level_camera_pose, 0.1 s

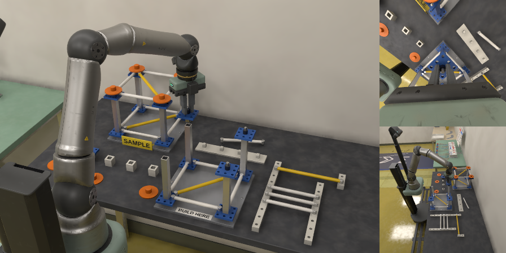R -22 781 1329, -1 100 -1, 86 1 51, 15. Base. Camera 1032, -1 54 84, 100 2 0
R495695582499600499586501551015 B500500500

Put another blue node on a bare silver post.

R495695582500600500586500551000
